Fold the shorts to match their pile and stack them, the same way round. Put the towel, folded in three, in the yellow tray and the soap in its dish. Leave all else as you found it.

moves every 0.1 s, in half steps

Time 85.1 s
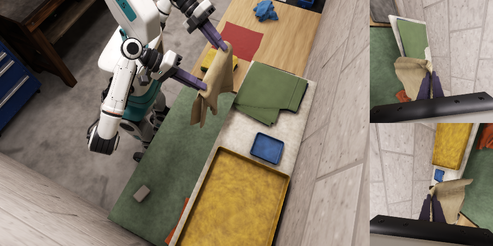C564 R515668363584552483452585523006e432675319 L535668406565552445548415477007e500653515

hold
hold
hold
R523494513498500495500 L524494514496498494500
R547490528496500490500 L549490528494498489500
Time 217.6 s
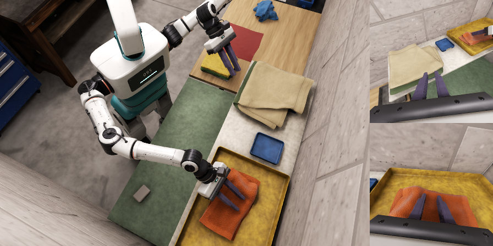C564 R549728275567560456445500416035e432697327 L553700407551570450430500429022e544680504

L502502516
hold
hold
R500502500
hold
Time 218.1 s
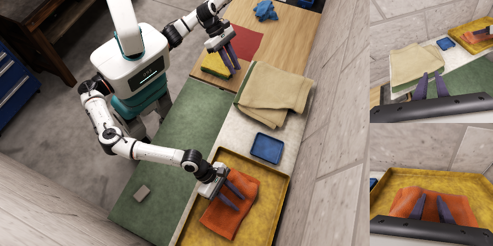C564 R549728275567560456445500416035e432697327 L553700407551571451430500428022e544681505

L500500500
R500502500
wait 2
R500504500
hold
R500504500
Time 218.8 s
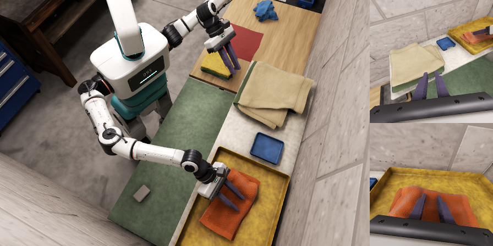C564 R549729275567560456445500416035e432697327 L553700407551571451430500428022e544681505

R500504500 L500500500
R500506500
hold
L500500500
R500506500
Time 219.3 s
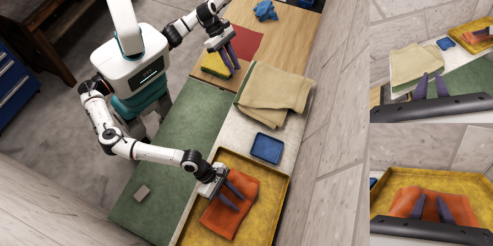C564 R549729275567560456445500416035e432697326 L553700407551571451430500428022e544681505

R500506500500500500507
R502506501
R503506503502500501514
R504506506
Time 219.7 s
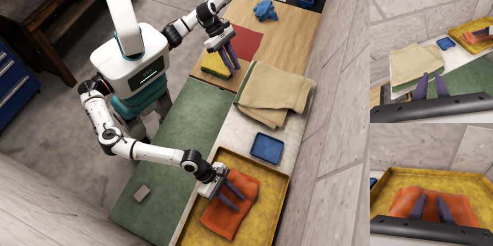C564 R549729275567560456445500417035e432697326 L553700407551571451430500428022e544681505

R505506509501500503521
R506506507
R506506507500500500507
R507506509
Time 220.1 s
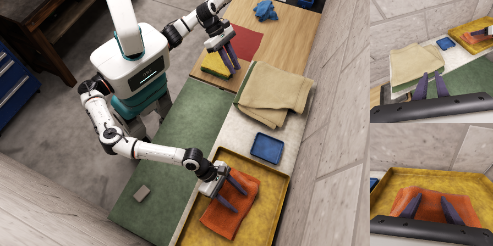C564 R550729277567560456445500417063e433697327 L553700407551571451430500428022e544681505

R505504509502498501507
R507506509
R507506509501500503508
R507506509
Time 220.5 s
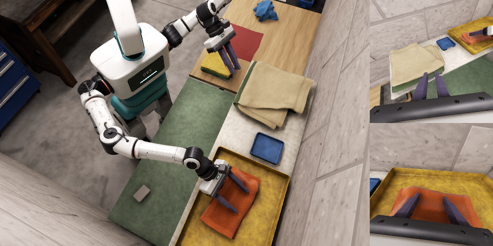C564 R551729278567560456445500416077e433697327 L553700407551571451430500428022e544681505

R507506509500500500507
R505506509
R506504507
R506500507
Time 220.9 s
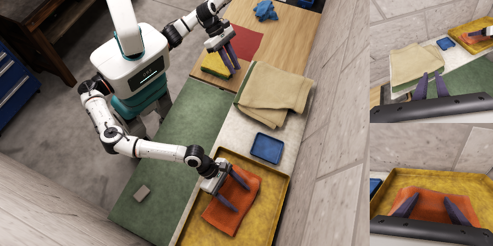C564 R551729279567559455445500417083e434697328 L553700407551571451430500428022e544681505

R506502507
hold
hold
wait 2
R502504501501502503500
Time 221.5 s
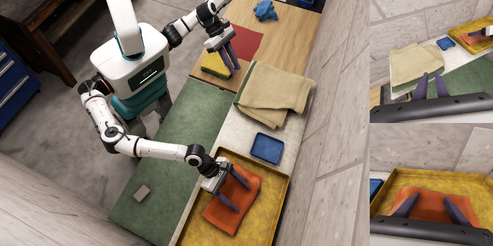C564 R552729280567560456445500417083e434697328 L553700407551571451430500428022e544681505

R504506502501506503506
R506504502500508500500
R506504502500508500511
R508506501500508500500
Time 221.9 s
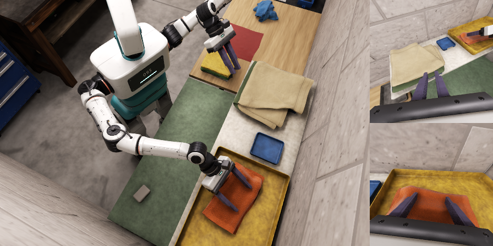C564 R552729280565560452441500419094e436696329 L553700407551571451430500428022e544681505

R508506501500508500505
R509504504501508503500
R509506504501508503506
R509506504500508500500
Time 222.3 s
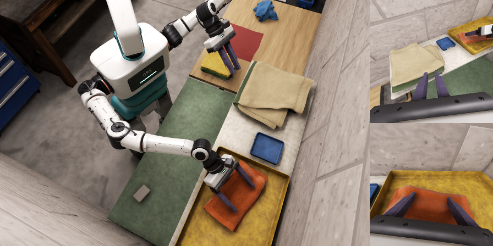C564 R554729281561560449436500423104e440696332 L553700407551571451430500428022e544681505

R507506503500508500505
R507506503502506501500
R509506504502504501505
R509506504500504500500
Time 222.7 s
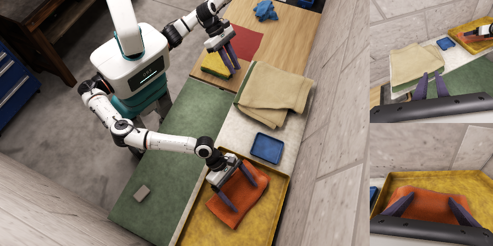C564 R555729281559560446433501426113e442695334 L553700407551571451430500428022e544681505

R507506503499504502500
R507506505
hold
hold
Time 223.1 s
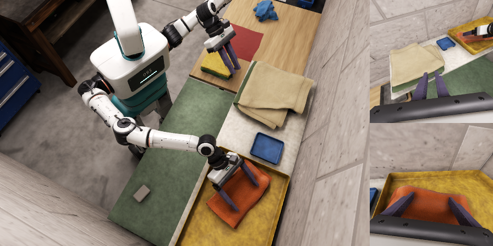C564 R556729281558560445431500427113e444696336 L553700407551571451430500428022e544681505

hold
hold
R502494501502502501500
R501484503
R498468506501502503500
